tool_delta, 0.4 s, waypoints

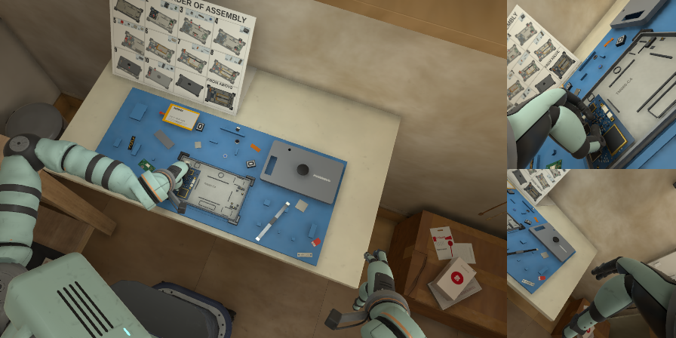R 234 721 57, 0 100 0, 36 0 93, 81, tips 13 -10 103, 18 89 104, 3 90 105. L -164 978 345, 0 100 0, -37 0 -93, 4, tips 15 -27 90, 15 -50 91, 5 -36 61. Base. Camera 996, 3 93 36, 100 -3 0

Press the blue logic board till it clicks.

R500500500500500500500 L500500515500500500501t500500501i500499501m500500502 B500500500
